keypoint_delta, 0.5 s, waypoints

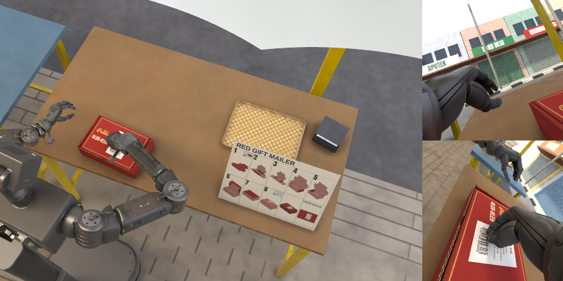R -340 1643 793, -3 100 3, -71 -4 71, 0, tips 11 34 104, 18 46 105, 3 46 105, -11 47 102, -23 49 92. L -522 1583 932, 64 59 49, -19 74 -65, 16, tips 13 -25 104, 18 -54 106, 3 -53 105, -10 -54 102, -24 -55 91. Base. Camera 2533, 4 89 45, 100 -4 0

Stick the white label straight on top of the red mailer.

R504472487503500495498500503t504495501i500501500m500501500r500501500l500501500 L500500500500504497501497503t501500500i501500501m500500500r500501500l499500500 B500500500
